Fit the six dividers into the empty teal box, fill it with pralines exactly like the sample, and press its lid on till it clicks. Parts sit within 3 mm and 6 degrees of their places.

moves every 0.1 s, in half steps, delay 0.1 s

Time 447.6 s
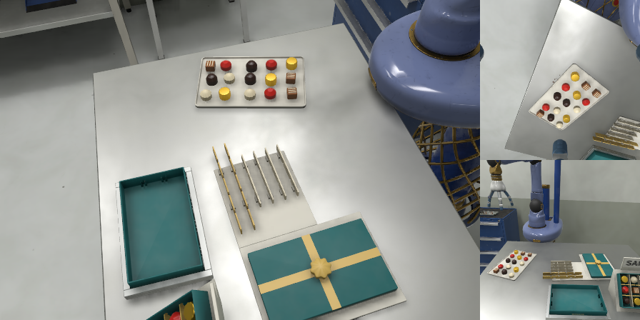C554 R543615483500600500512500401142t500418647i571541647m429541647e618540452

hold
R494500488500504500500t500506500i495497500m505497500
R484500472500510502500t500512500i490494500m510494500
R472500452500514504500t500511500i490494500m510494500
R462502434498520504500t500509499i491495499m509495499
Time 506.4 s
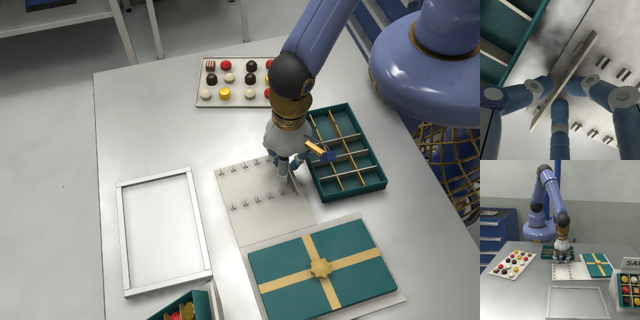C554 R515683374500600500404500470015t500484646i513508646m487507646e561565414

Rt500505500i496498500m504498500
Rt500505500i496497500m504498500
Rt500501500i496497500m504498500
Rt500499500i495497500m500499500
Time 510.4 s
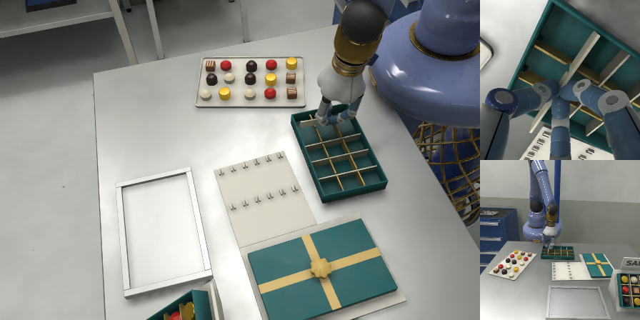C554 R539677400491600503524505403000t500491647i506504646m494504646e578548434

R496516500502500488500i485490490
R498516498
R500514500
R500508500
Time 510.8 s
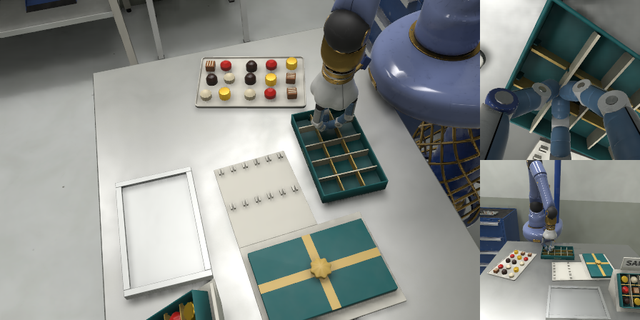C554 R539680400499600505524505403000t500491647i505504646m494504646e571551434

hold
hold
Rt500510495i489493493m511493493
Rt500504499i496497498m504498498
Rt500499500i501500500m499500500
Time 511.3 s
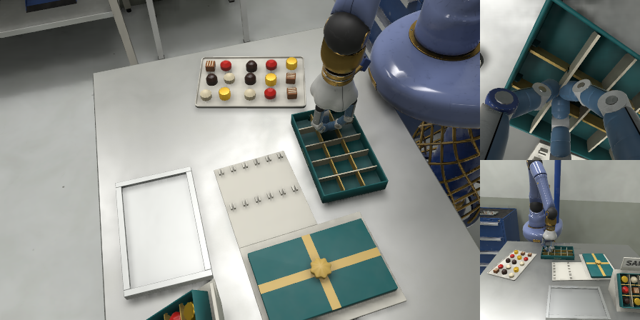C554 R539681400499600505524505403000t500491647i505504646m494504646e570552433

Ri501501500m499501500
Rt500499499i501501499m499501499
Rt500498499i502501499m498501499
Rt500495500i505502500m496502500
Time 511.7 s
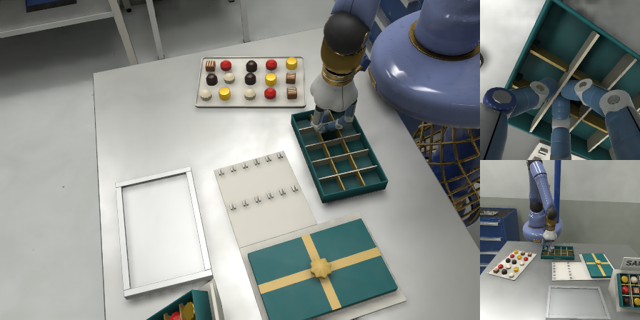C554 R539681400499600505524505403004t500489647i507506646m492506646e570552433

Rt500495500i505502501m496502501
Rt500498500i504501501m496501501
hold
R500498500i502500500
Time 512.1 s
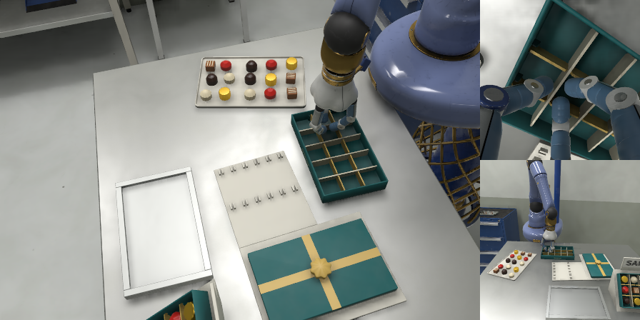C554 R539681400499600505524505403013t500484647i512507647m488508646e570552433

R500488500
R500474500
R500456500
R500446500
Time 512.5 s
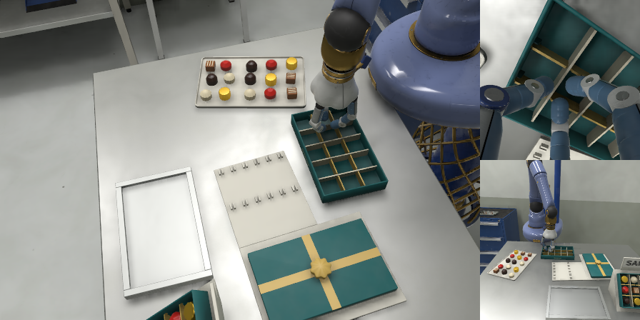C554 R539678400499600505524505403015t500484647i513507647m487508646e572550435

R502464502
hold
hold
hold
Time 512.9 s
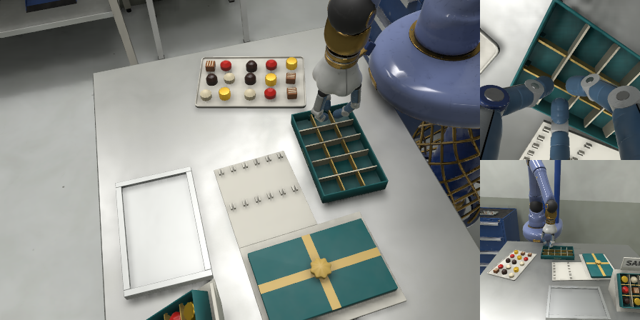C554 R539671400498600504524505403015t500485647i513507647m487508646e577547437

hold
Rt500490503i508505503m491505503
Rt500470506i527516506m473516506
Rt500452504i545526503m455526503
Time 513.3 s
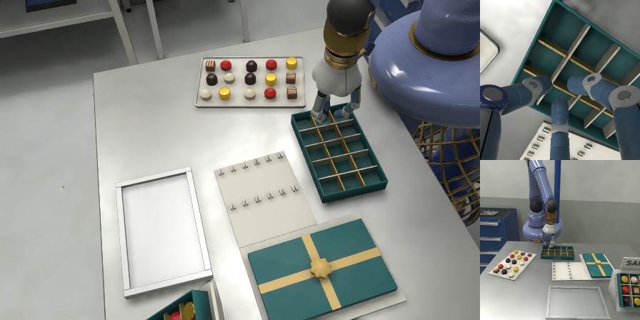C554 R539671400499600505524505403026t500479649i518510648m482510648e577548437

Rt500446497i548528497m453527497
Rt500464494i533519494m467519494
Rt500481495m483510495
hold
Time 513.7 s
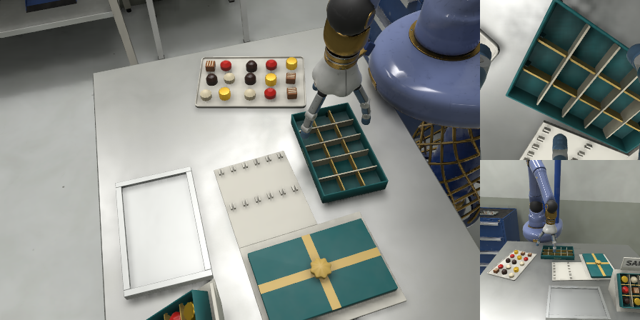C554 R539671400499600505524505403140t500421648i567539648m433539648e577548437

Rt500498499
R498500502t500506499i499499499m501499499
R496500512500502500500t500513500i494496500m507496500
R492500526500504500500t500513500i490495500m510494500
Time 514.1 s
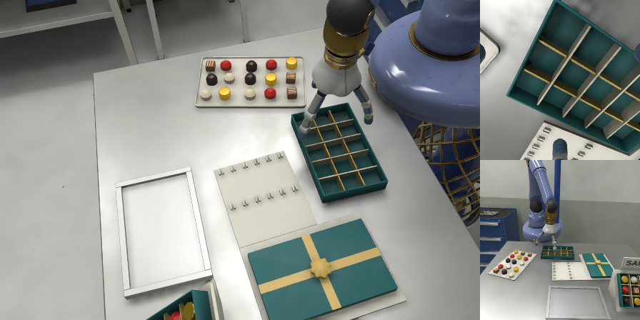C554 R539671400499600505524505403142t500422647i569540647m431540647e577548437

R490500540498506500500t500509500i490495500m510494500
R486500550498508500500t500506499i491495499m509495499
R484502552498508500500i491495499m509495499
R484504554500506500500t500504500i491494500m510495500
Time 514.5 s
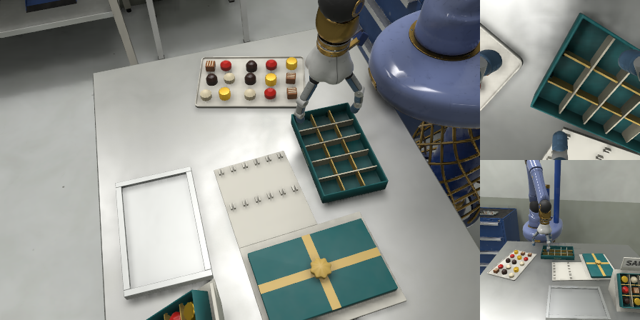C554 R536671410499600503519504402114t500435647i556533647m444532647e578547441

R484504554500506500500t500506500i490494500m511494500
R486504554500508500500t500508500i489494500m511494500
R486506554500508500500t500508500i490494500m510494500
R484506554498508500500t500508500i490494496m510494495
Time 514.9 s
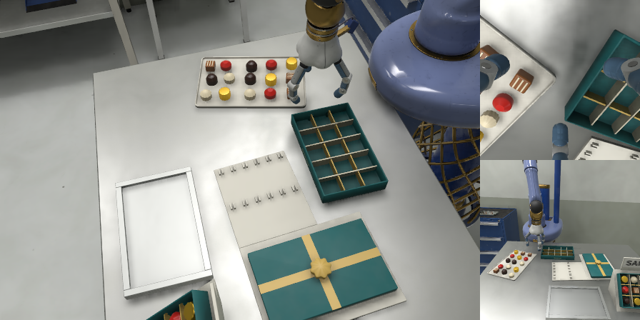C554 R533672421499600503514503401090t500442646i544525647m457525646e578546445

R484508554498508500500t500508500i490494492m510494491
R484508554500508500500t500508500i489494488m510494487
R484508554500508500500t500510498i489494490m510494491
R484510554500508500500t500512493i490494494m510494495
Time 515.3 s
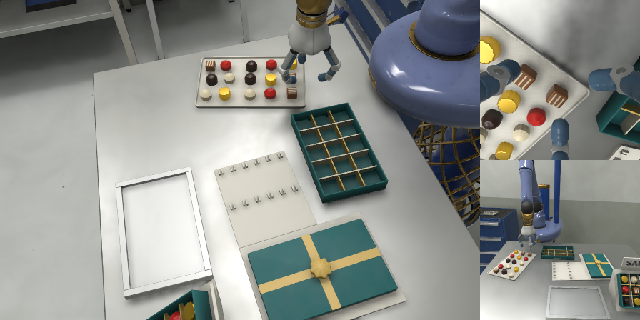C554 R529674433500600501508502400062t500452646i530517637m470517636e576547449

R486512554500508500500t500512489i492495497m505497498
R486512554500508500500t500511489i497498499m504498499
R484514554498508500500t500510493i497498500m503498500
R484514552498506500500t500508497
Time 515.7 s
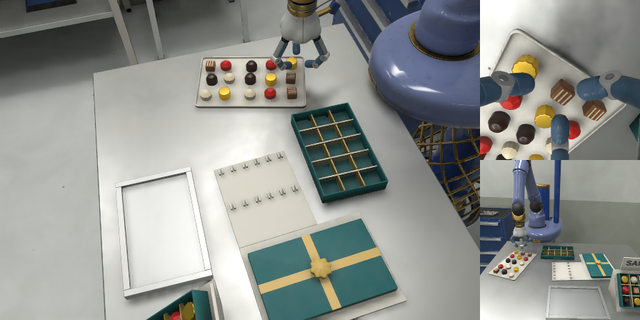C554 R526677445500600501502501400039t500468634i522513633m477513632e574548454

R488510542500506500500t500506499
R494508530t500494503i498499499m502499499
R498504514t500496501i495497497m505497497
Rt500503499i500501500m500500499
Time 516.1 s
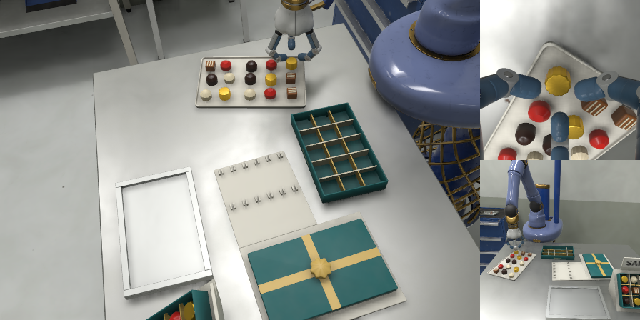C554 R523679453500600500498500400034t500471635i520511632m480511632e571550458

Rt500507498i502501501m499501501
hold
R500502500
R500512500
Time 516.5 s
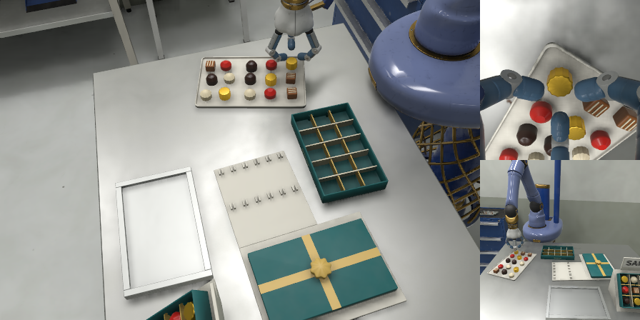C554 R523679453500600500498500400031t500476633i520511633m480512632e571550458

R502524500
R502524500
R500516500
R500508500
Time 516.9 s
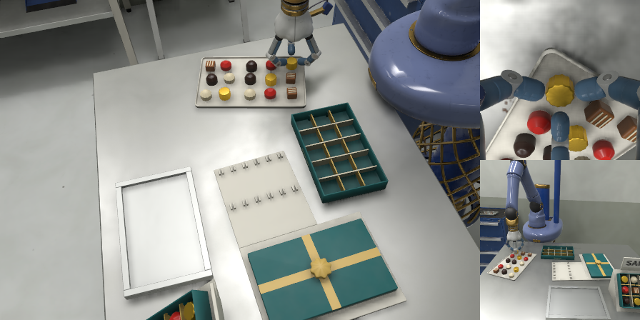C554 R523684453500600500498500400031t500476633i520512633m480512633e568552459

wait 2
Rt500502500i497499500m502498500
R500500500t500504500i495498500m504497500
Rt500505500m504497500
Rt500504500i496497500m505498500
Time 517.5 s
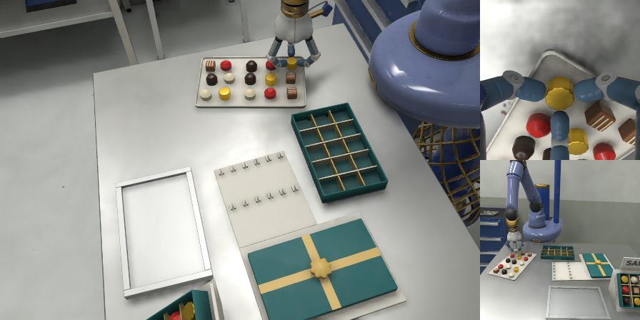C554 R523684453500600500498500400027t500478633i518511633m482510633e567552459

Rt500504500i496497500m505498500
Rt500500498i498498498m503499498
R500498500t500502497i495497496m505497496
R500488500
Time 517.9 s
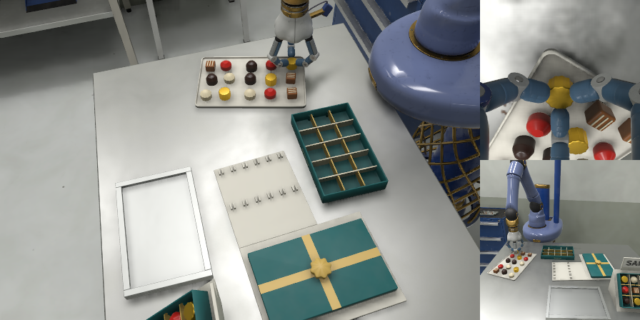C554 R523684453500600500498500400021t500481633i516509633m485509633e567552459

R502476500
R504468490t500504498i495498497
R506468476i494497496m505497496
R512476452t500505498i493497496m506496496
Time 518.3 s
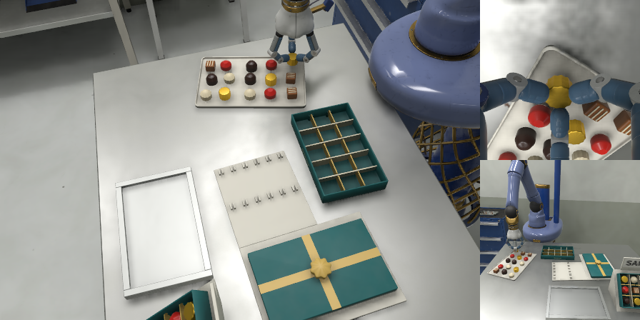C554 R524680452500600500498500400020t500481632i515509632m485508632e570550458

R518484432t500505497i493496495m507496495
R524492414
R528498402t500506496i491495494m508495494
R529500398
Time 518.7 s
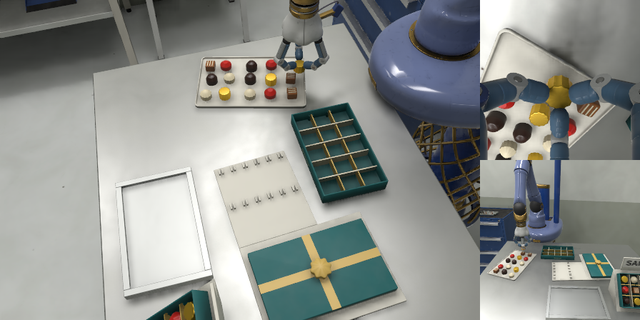C554 R528676438500600500498500400020t500481632i515509632m485508632e575548452

R527500398498502500500t500507496i490494493m510494493
R527500396
R529500396
R529500398t500508495i489494492
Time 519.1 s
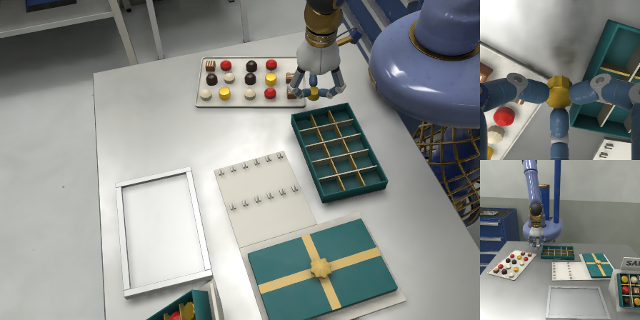C554 R534676416500600501497501400020t500481632i515509632m485508632e575548443

R529500398
R529498398
R529498398
R524500410
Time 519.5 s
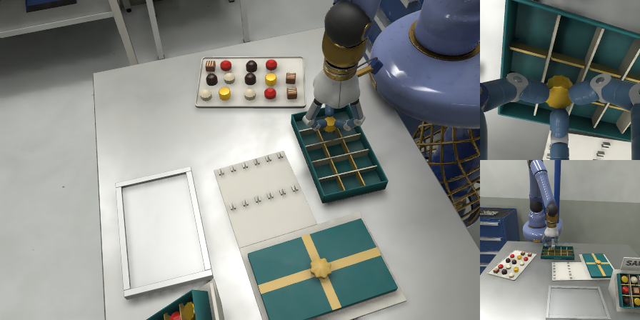C554 R540676394500600501497501400020t500481632i515509632m485508632e574550433

R520502426
R514506448
R508510468
R504508484
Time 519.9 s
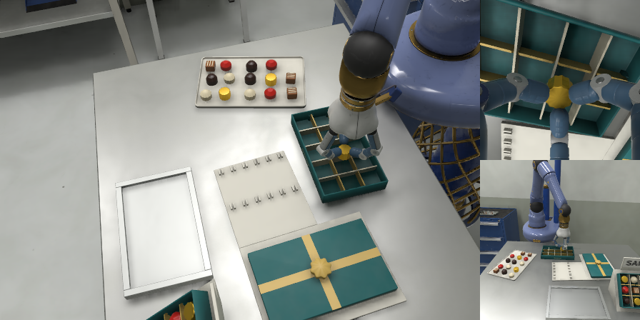C554 R545677377500600501497501400020t500481632i515509632m485508632e572553424

hold
hold
hold
R498520500t500504498i494496497m506497497
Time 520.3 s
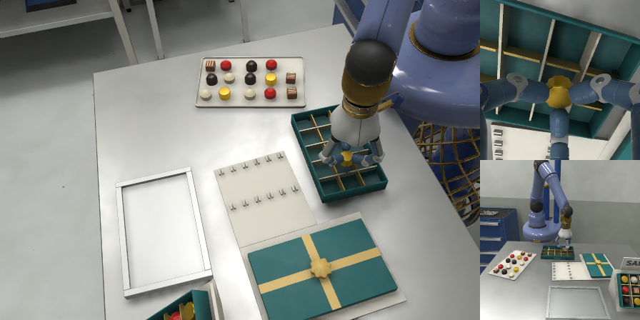C554 R545678375500600500497500400020t500481632i515509632m485508632e572554423

R496536500t500501500i499500500m501500500
R496528500t500499500i501501500m499500500
R498512502t500498500i502501500m498501500
Rt500497500i503501500m497501500
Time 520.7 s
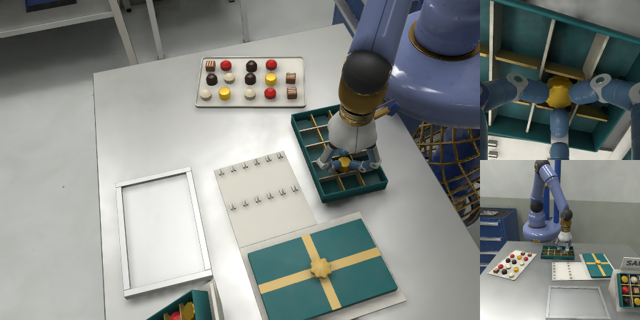C554 R545683375500600500498500400020t500481633i515509633m485508633e569556421

R500498500t500496500i504502500m496503500
R500490500
R500482502500502500500t500499500
R496480512500510500500
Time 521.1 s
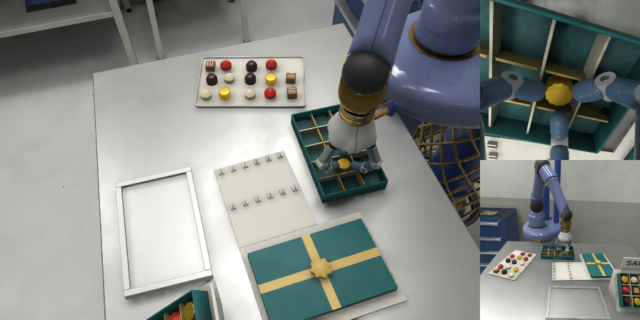C554 R545682375500600500498500400029t500476633i519511632m481511632e569556421

R490482524500518500500
R480486546500530500500
R472490568500540500500
R464494584500544500500
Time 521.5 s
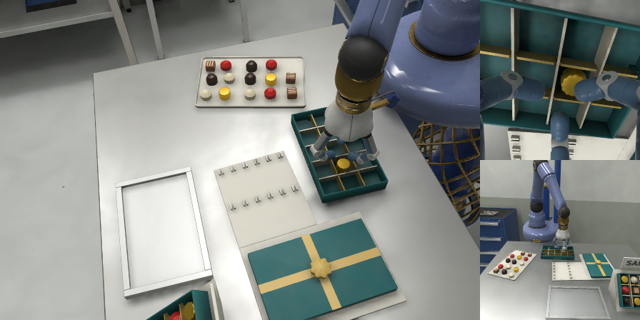C554 R542679381500600500484500401030t500477633i520511632m480511632e571553425

R460498594500544500500
R460500598502544500500
R460500598502544500500
R460500598500544500500
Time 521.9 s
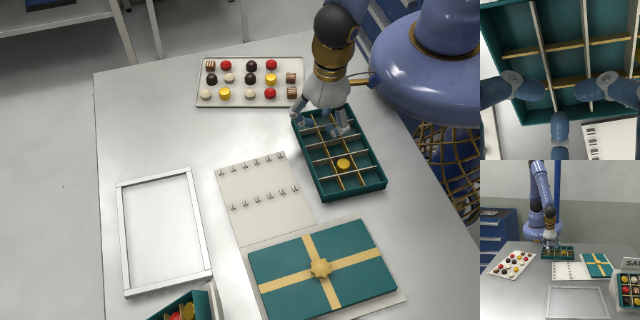C554 R534678400500600500453500412030t500477633i520511632m480511632e572551433

R460500594500544500500
R464500586502544500500
R470500570502542500500
R478500548502534500500
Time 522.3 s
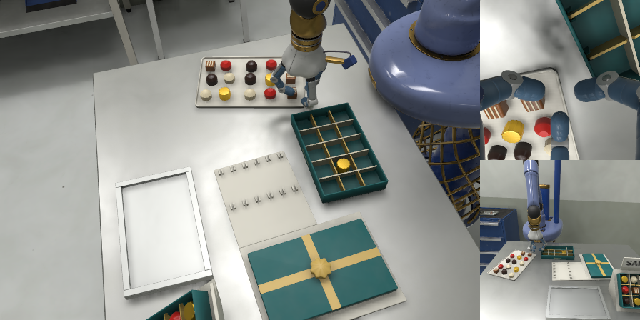C554 R525678420500600499426500433030t500477633i520511632m480511632e571550440

R486500532502524500500
R494500514500512500500
hold
hold
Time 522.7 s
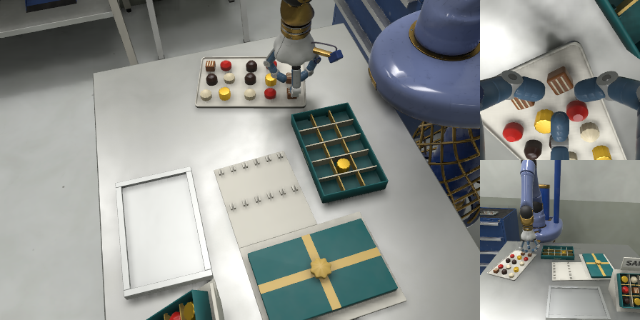C554 R522678428500600500415500448030t500477633i520511632m480511632e569550442

R500516502
R500532504502502500500
R500530502
R500518500500500502500
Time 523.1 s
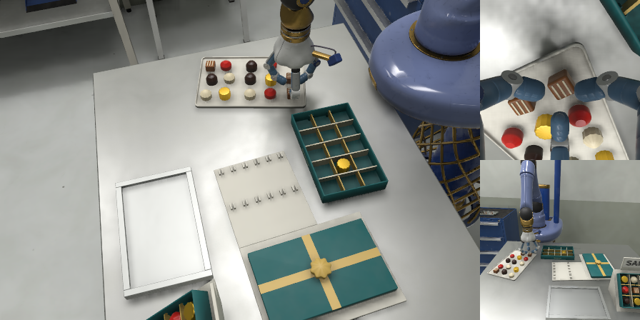C554 R522682428500600500414501449030t500477633i520511632m480511632e567552442

R500508500
hold
hold
hold
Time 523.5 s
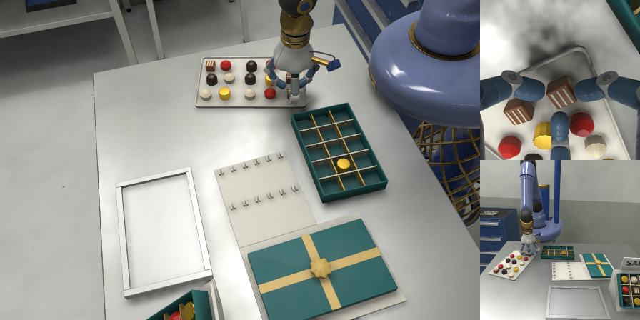C554 R522684428500600500414500449030t500477633i520511632m480511632e565553441

Rt500504500i498499500m502499500
Rt500506500i496498500m504498500
Ri496498500m504498500
Rt500504500i496498500m504498500
Rt500500498i498499498m503498498
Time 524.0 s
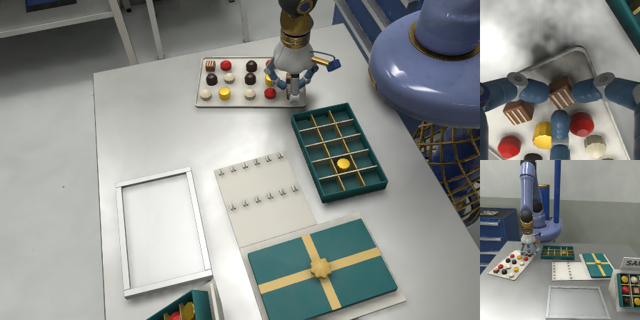C554 R522684428500600500414500449023t500481633i517510633m482510633e565553441

Rt500502498i496497497m505497497
R500500500
R502488500t500503498m504497497
R502476498i495498497m505497497
R504468492500498500500t500504497i495497497
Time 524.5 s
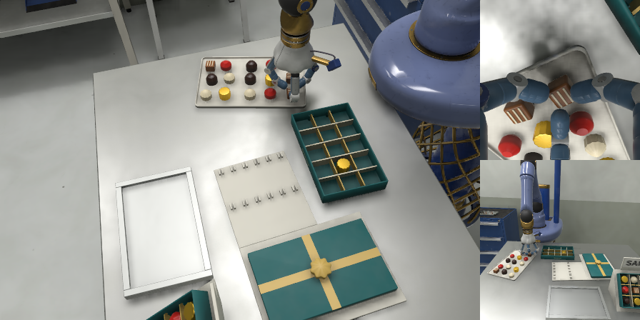C554 R522683428500600500414500449023t500481632i517509632m483510632e566553441

R510466484500494500500t500505497i494497496m506496496
R518474466500492500500i493496496m507496495
R528484450500490498500t500506497m507495495
R534492436500488498500
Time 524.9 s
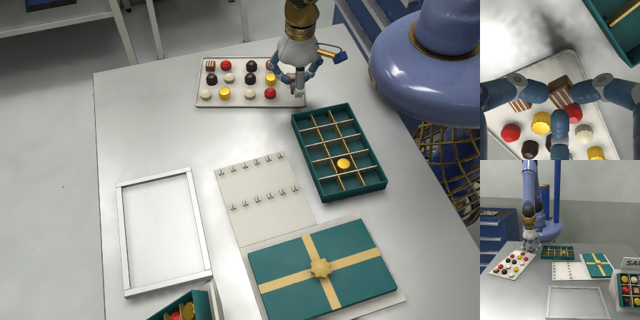C554 R524677424499600500416500446023t500481632i517510632m483510632e572549441

R540498430500488500500
R542500426500488500500
R540500426500488500500
R536500434498488500500
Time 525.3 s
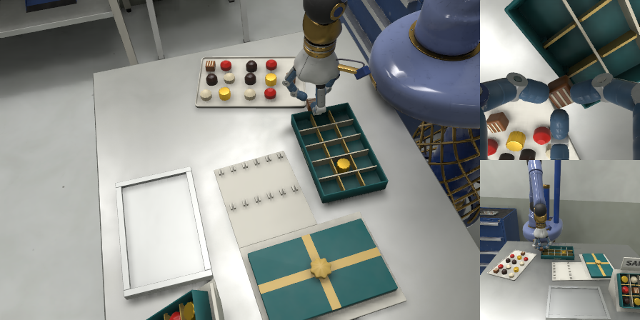C554 R533676410500600501421500438023t500481633i516510632m483509632e575548436

R530500446498490500500
R522506462498492498500
R514512476500492498500
R506508488
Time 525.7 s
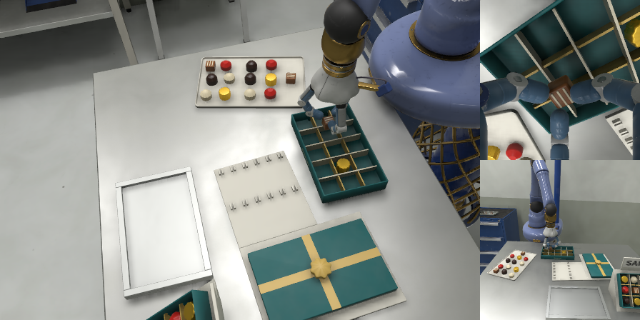C554 R539676398500600500426500432023t500481633i516510632m483509632e577549431

hold
R500500500498500500500
hold
hold
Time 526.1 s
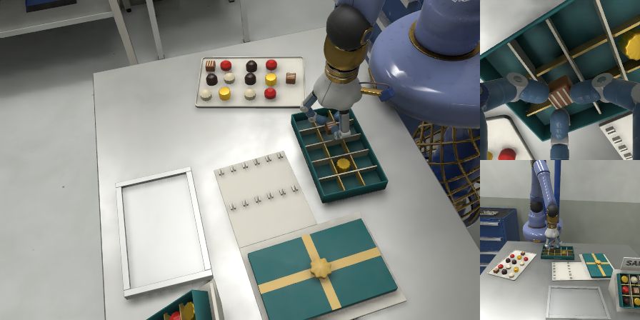C554 R540678396500600500428500431023t500481633i516510632m483509632e576550430

R500516502500502500500
R498532504500504500500
R498530502
R498516500
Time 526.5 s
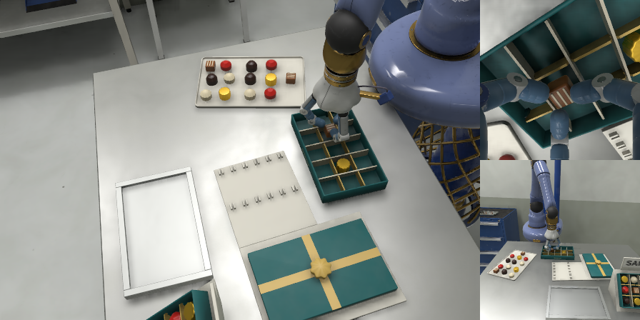C554 R540681396500600500427500432023t500481633i516510632m483509632e574551428

R500506500i494495496
hold
hold
Rt500506496
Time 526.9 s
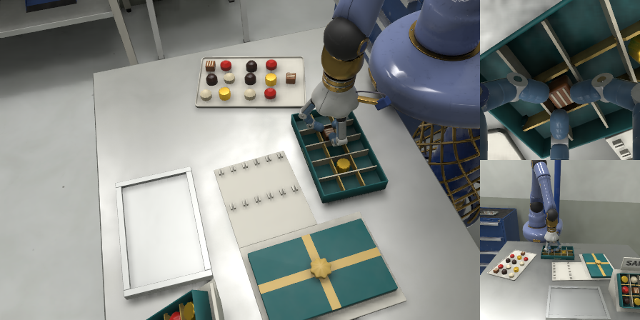C554 R540683396500600500427500432023t500481633i517509632m483509632e572552427

Rt500505497i496496497m506496496
Rt500502499i498499499m502499499
Rt500499500i501500500m499500500
Rt500498500i501501500m499501500
Rt500497500i502501500m498501500
Rt500497500i503502500m497502500
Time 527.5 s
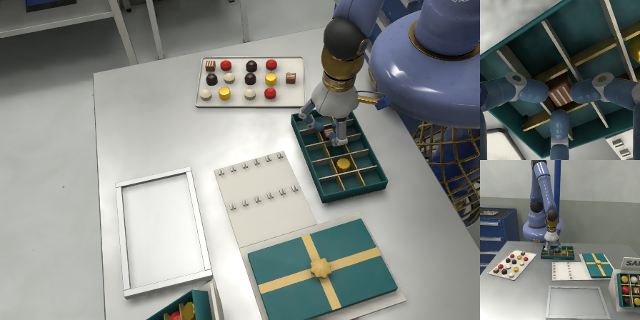C554 R540683396500600500427500432024t500479633i517510632m482510632e572552427

hold
hold
hold
R500492500
R498482502
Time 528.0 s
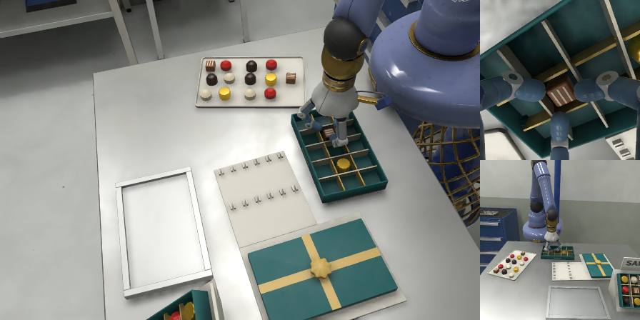C554 R540683396500600500427500432030t500477633i520511632m480511632e572552427

R490478506
R478480512
R458484520
R440490530
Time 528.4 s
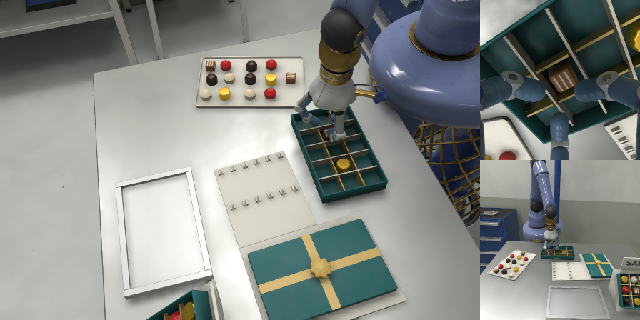C554 R537679398500600500427500432030t500477633i520511632m480511632e574551430

R424496538
R414500544
R410500546
R410500546
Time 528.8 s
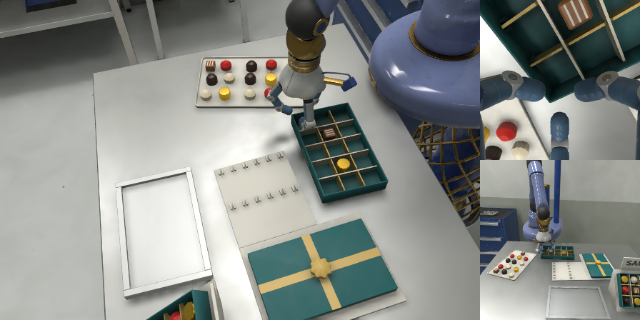C554 R522678405501600500427500432030t500477633i520511632m480511632e567553434

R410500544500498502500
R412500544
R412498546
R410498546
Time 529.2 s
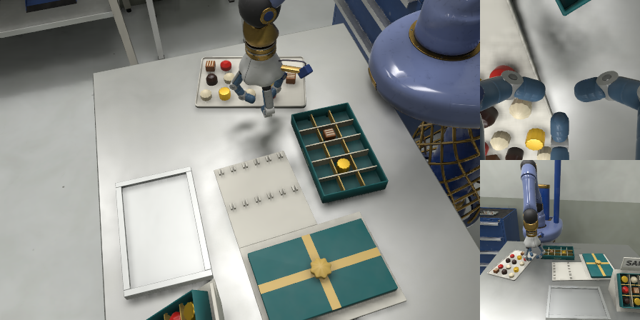C554 R502678415500600500427500431030t500477633i520511632m480511632e557559438

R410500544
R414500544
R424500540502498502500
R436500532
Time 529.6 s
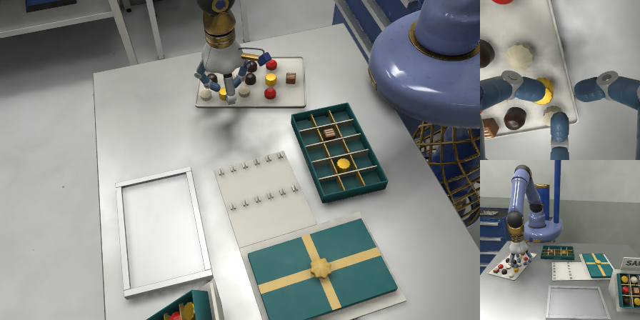C554 R482678424501600500427500431030t500477633i520511632m480511632e547568443

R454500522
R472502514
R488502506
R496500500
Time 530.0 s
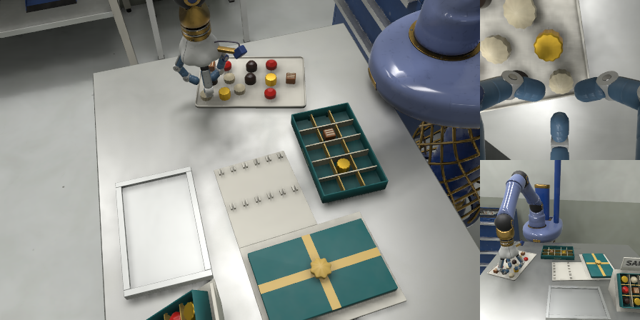C554 R472678430500600501428501431030t500477633i520511632m480511632e541575445

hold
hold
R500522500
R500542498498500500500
